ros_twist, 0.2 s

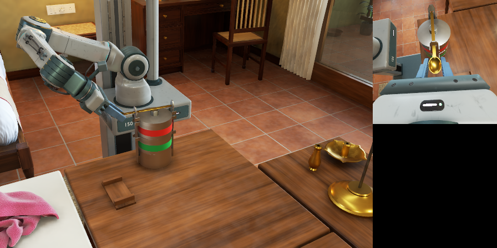R 430 -172 996, 6 69 -72, 100 -10 -1, 30. Base. Camera 1378 -483 1530, -75 43 -50, 49 87 2

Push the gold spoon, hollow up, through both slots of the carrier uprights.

twist: {linear: {x: -0.005, y: -0.023, z: -0.002}, angular: {x: 0.00, y: 0.00, z: 0.00}}
gripper: {position: 0.000}
cmd_vel: {linear: {x: 0.000, y: 0.000}, angular: {z: 0.00}}
